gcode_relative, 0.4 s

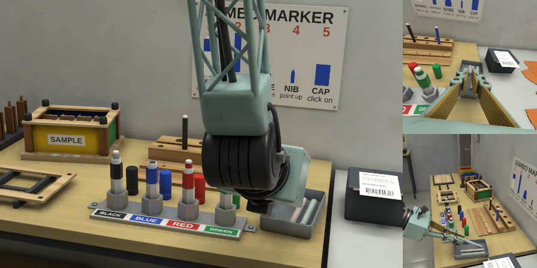R 773 -523 80, 86 -11 -51, -13 -99 0, 11. Camera -163 -594 508, 92 23 -33, 25 -97 2

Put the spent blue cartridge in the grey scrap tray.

G91 G1 X0.1 Y0.2 Z-6.7 A0.1 B-0.3 C0.0 S7.6
